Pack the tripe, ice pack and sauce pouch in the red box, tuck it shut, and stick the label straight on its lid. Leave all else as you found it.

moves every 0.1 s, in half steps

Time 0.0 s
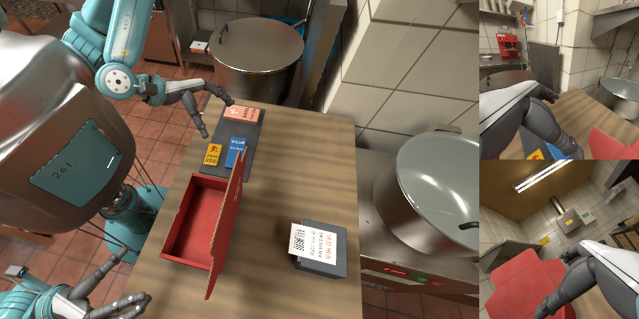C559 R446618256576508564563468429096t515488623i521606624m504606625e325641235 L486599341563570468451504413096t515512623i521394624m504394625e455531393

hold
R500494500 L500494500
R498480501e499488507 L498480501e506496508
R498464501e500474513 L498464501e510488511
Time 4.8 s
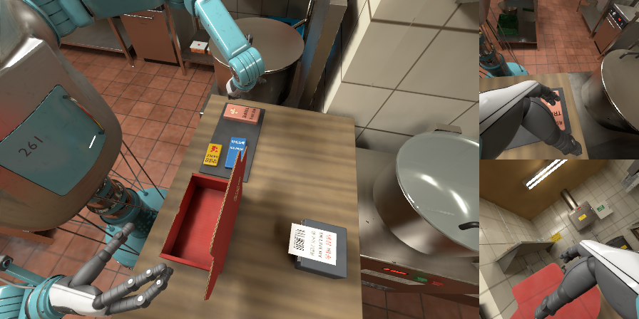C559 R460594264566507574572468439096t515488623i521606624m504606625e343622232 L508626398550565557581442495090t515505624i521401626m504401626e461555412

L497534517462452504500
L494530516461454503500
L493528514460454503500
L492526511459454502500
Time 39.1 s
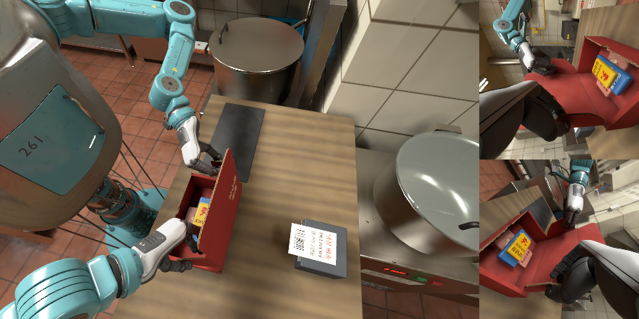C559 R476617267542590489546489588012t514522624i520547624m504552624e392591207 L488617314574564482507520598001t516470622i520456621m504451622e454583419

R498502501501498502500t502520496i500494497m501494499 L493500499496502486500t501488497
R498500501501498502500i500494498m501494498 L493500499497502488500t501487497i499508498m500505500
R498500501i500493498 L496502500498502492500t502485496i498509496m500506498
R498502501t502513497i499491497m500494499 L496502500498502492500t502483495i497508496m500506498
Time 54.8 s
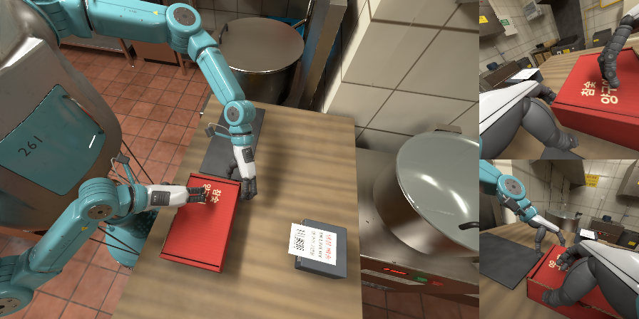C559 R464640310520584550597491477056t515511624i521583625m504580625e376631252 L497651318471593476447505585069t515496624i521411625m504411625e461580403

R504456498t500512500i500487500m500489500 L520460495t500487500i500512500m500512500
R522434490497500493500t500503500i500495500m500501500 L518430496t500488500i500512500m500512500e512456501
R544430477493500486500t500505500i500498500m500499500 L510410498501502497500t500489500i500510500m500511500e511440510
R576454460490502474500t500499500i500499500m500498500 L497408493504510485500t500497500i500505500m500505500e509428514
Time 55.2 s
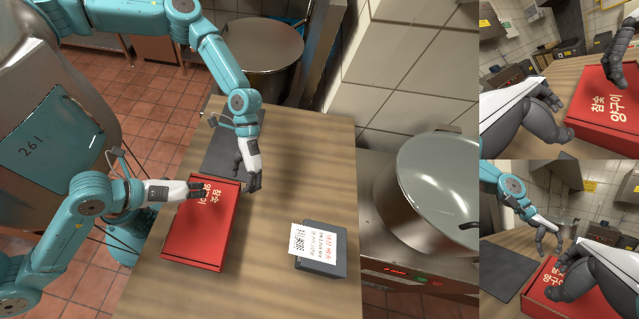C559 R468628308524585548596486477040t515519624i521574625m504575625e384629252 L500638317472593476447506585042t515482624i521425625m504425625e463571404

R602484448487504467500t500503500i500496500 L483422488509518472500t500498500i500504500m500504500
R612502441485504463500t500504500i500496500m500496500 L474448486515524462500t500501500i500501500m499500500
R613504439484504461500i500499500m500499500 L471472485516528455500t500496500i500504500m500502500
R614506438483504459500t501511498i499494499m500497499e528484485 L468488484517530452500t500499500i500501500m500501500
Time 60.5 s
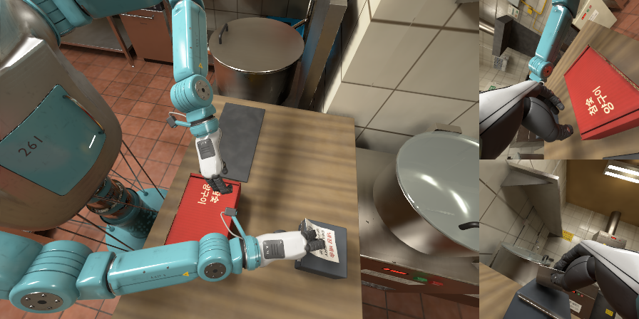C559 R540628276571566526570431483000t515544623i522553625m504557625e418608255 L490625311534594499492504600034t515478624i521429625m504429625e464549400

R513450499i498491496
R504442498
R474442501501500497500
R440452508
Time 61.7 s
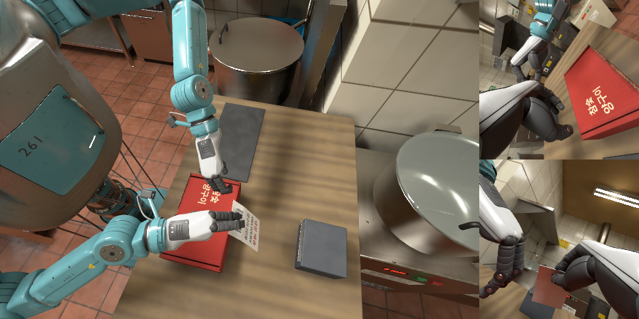C559 R494614282575561526565426484000t514544623i519553625m505556624e380628244 L490625311534594499492505600034t515478624i521429625m504429625e464549400

R392506515498500496500
R402506513498500496500e403512505
R425504511498500496500e425504504
R451504508
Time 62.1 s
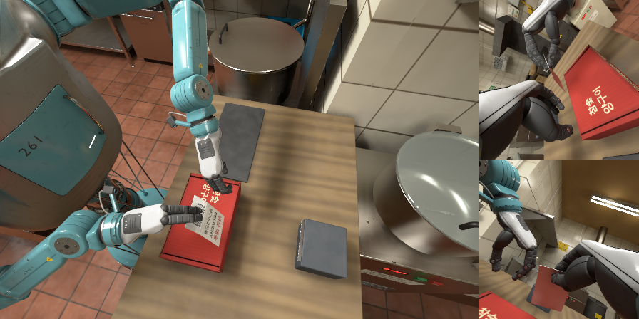C559 R474614285577559525563424485000t514544623i519553625m505556624e361631245 L490625311534594499492505600034t515478624i521429625m504429625e464549400

R476504505t503511496i501488495m500495498
Rt503508497i501490496m500496498
R500500500
Ri500491496
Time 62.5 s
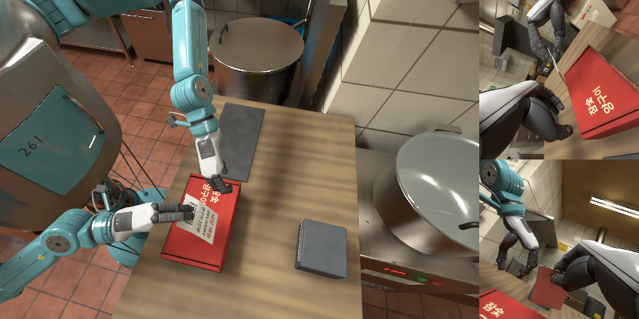C559 R470615286577559525563424485000t515543623i521553625m505556624e357631246 L490625311534594499492504600034t515478624i521429625m504429625e464549400

hold
R500508500
R496522502
R494532501
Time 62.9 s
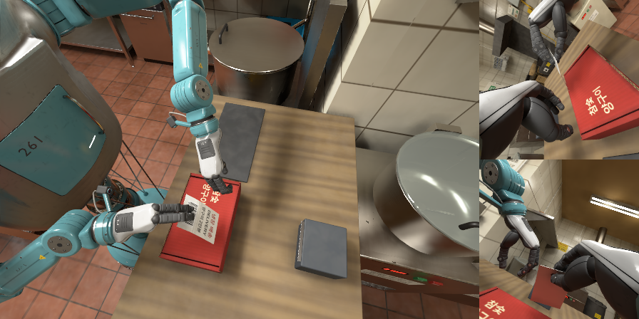C559 R470617286577559525563424485000t515543623i522553625m505556624e356631247 L490625311534594499492504600034t515478624i521429625m504429625e464549400

R494536501
R492538502
R490538502
R490538502 L497504488
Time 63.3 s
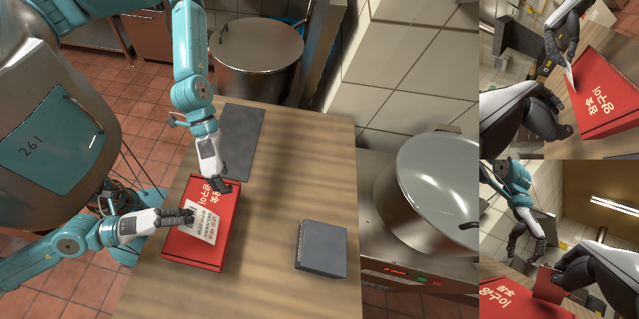C559 R468625286577559525563424485000t515543623i522553625m505556624e351631251 L490625311534594499492504600034t515478624i521429625m504429625e464549400

R488536503 L490510469
R486536504 L485514449
R486536502 L479518432
R487536501 L478522424500498500500
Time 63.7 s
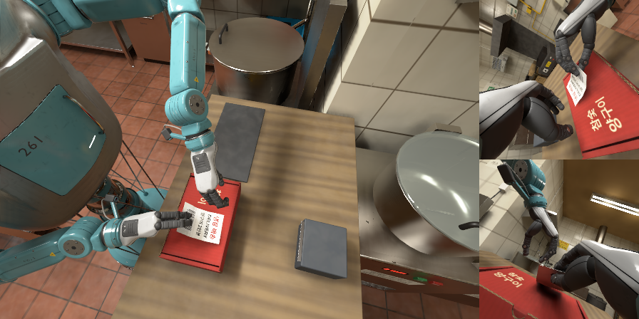C559 R466632287577559525563424485000t515543623i522553625m505556624e345632257 L487628301534594499492504600034t515478624i521429625m504429625e466553392

R487532501 L476522421
R490524502 L479524426e498526426
L483530440499498498500e495528438
L488534459
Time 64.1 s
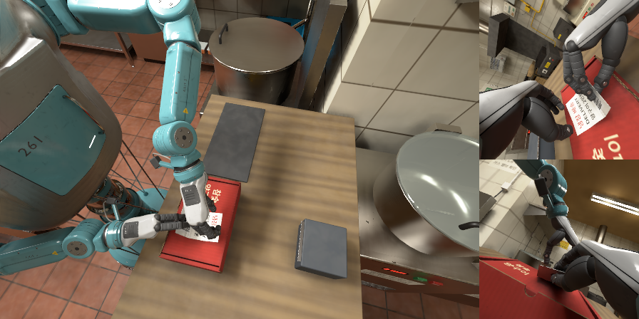C559 R464637288577559525563424485000t515543623i522553625m505556624e342631261 L483633286534594500490504599034t515478624i521429625m504429625e465559377

L494534483
L498528496
L500522500
L500514500
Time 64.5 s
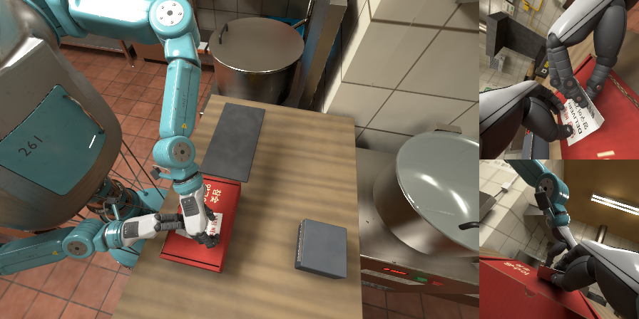C559 R464637288577559525563424485000t515543623i522553625m505556624e342631261 L482639284535594499490505599034t515478624i521430625m504429625e465564374

hold
Li501498500
hold
hold
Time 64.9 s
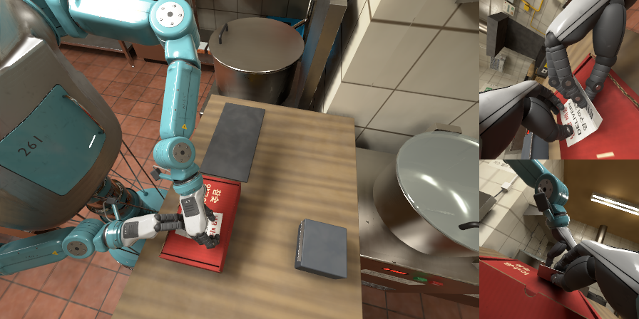C559 R464637288577559525563424485000t515543623i522553625m505556624e342631261 L482639284535594499490505599033t515478624i521430625m504429625e465565374

Rt501504499i499496499m500498499
Rt499500500i500499500m500499500 Li500498501
Rt500499500i500501500m500501500
Rt500498500i500502500m500502500
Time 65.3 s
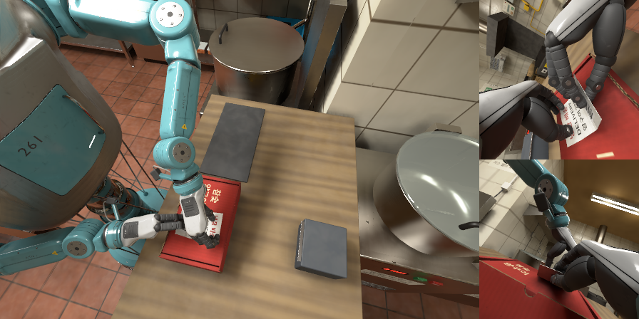C559 R464637287577559525563424485000t515542623i522554626m504556624e342631261 L482639284535594499490505599034t515478624i521429625m504429625e465565374

Rt501498500i500502500m500503500
Rt501497500i500503500m500504500
Rt501488501i500510500m500509501
Rt501486501m500507501 Li500497501
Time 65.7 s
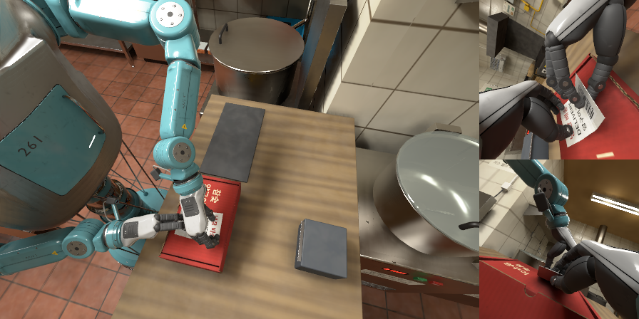C559 R464637287577559525563424485006t514538623i522558625m504561624e342631261 L482639284535594499490505599034t515478624i521430625m504429625e465565374

Rt501485501m500504501
Rt502489500m500501500
Rt502492500
Rt503494500 Li501496500
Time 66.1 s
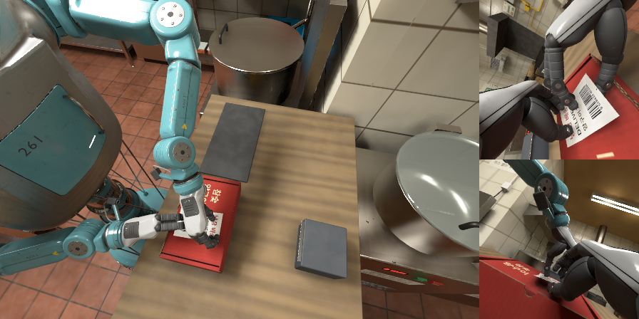C559 R464637287577559525563424485024t514526624i522565626m504565625e342631261 L482639284535594499490505599034t515478624i521430626m504429625e465565374

R490500502t503496501
R480498505
R468498506t502498501
R464498504501500502500t500500501
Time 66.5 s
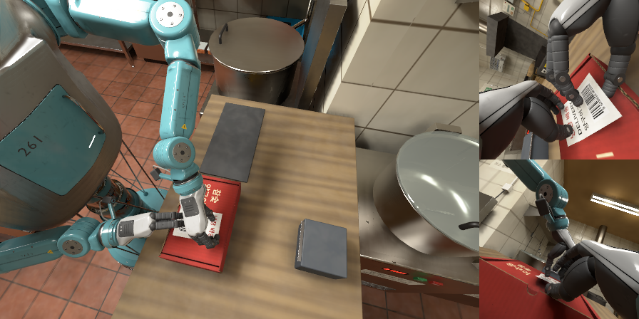C559 R460637288577559525563424485027t517523624i522565626m504565625e338630262 L482639284535594499490505599034t515477624i522427625m504429625e465565374

R466496483506498513500t500502501 Lt500501500
R470498450513494532500t499501500
R478504433515492542500t499502500 Li500500501
R486514438512494541500t499503500e536446351
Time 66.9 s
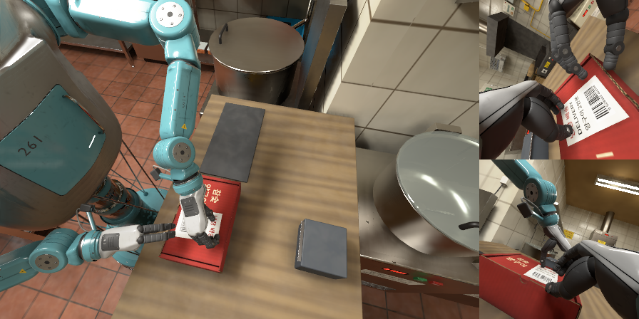C559 R453637280564570532577438483025t516525625i522565626m504565625e337624240 L482639284535594499490505599035t515478624i522428625m504429625e465565374

R495520456509496529500t499503500e530458404
R500524476505498515500 L502506504i500499500
R503520492
R504510498
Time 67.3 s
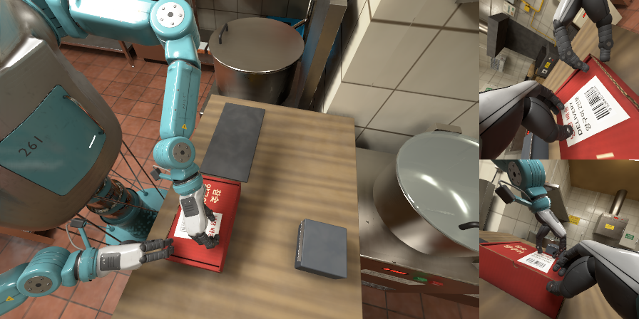C559 R452642274553577537585450482022t515528625i522565626m504565625e341619228 L482639284535594498490505599035t515478624i521428626m504429625e465565374

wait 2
Rm499501501
hold
Lt501500500i499500500
R502502499
Li500501500
Lt501500501i500501500
hold
Rm500501501
L499506503
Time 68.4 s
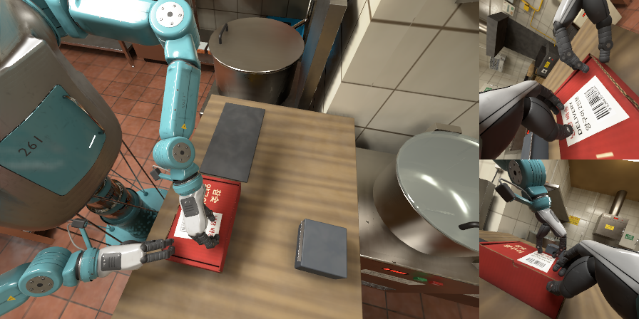C559 R452642274553576536584450482022t515528625i522565626m504565625e341619228 L482639284535594499490505599034t515477625i521429626m504429625e465565374

L491506504
L479506507
L470506507i501500500
L467506509t502502500
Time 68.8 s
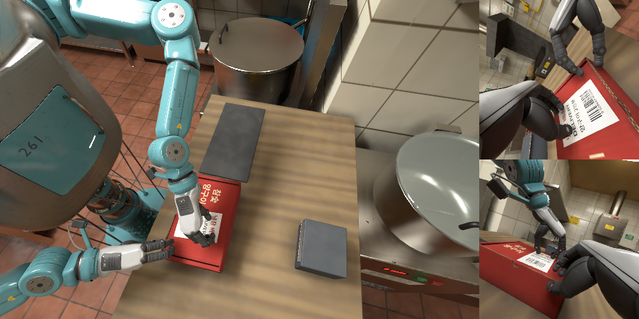C559 R452642274553576536584450482022t515528625i521565626m504565626e341619228 L478639285535594499490505599033t514477625i521429625m504429625e465566375

Rm501501500 L467506509
L467506509501500502500
L467508509t503501500
L465506510
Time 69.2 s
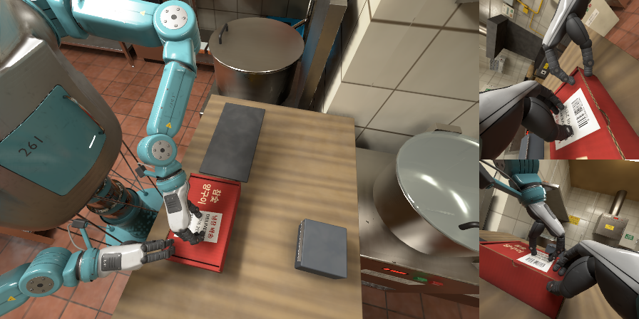C559 R452642274553576536585450482022t515528625i522565626m505566625e341619228 L471640286535594499490505599034t514478625i521428625m504429625e465568377

Rm499500500 L465506510
L467508509
L468508508t502501500
L470506507
